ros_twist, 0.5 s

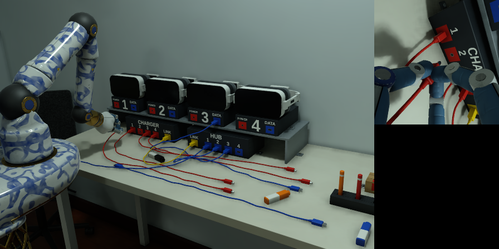R 557 136 70, 83 16 -53, 43 -80 43, 3, tips 0 -13 145, 2 0 140, -11 6 145. Base. Camera -526 -1036 612, 76 56 -33, 58 -81 -6

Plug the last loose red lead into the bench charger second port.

twist: {linear: {x: 0.086, y: -0.040, z: -0.059}, angular: {x: 0.00, y: 0.00, z: -0.34}}
gripper: {position: 0.000}
thumb: {thumb_x: -0.002, thumb_y: 0.000, thumb_z: 0.000}
index: {index_x: 0.006, index_y: 0.004, index_z: 0.004}
middle: {middle_x: -0.004, middle_y: -0.001, middle_z: 0.002}
cmd_vel: {linear: {x: 0.000, y: 0.000}, angular: {z: 0.000}}
